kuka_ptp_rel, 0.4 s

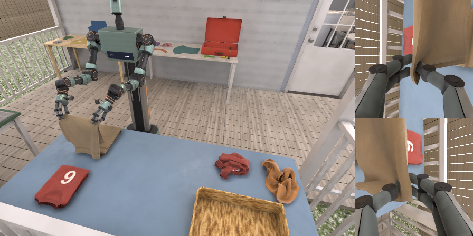R joints 39 -6 70 13 -58 -8, 781 -125 1049, 75 29 -59, 62 -1 79, 2, tips 0 -24 143, 12 -4 145, -12 -5 144. L joints 37 -7 71 13 -57 -9, 773 109 1039, 75 -31 -59, -62 0 -79, 1, tips 0 9 144, 12 -7 148, -12 -10 144. Torso joints 797. Base. Camera 1581 782 1761, -79 -16 -59, -20 98 1

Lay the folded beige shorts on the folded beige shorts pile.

R: PTP_REL {A1 -7.02, A2 0.01, A3 5.76, A4 1.26, A5 1.13, A6 -1.62}
R: GRIP(0.0)
L: PTP_REL {A1 -6.73, A2 -0.16, A3 5.43, A4 1.20, A5 0.53, A6 -1.91}
L: GRIP(0.0)
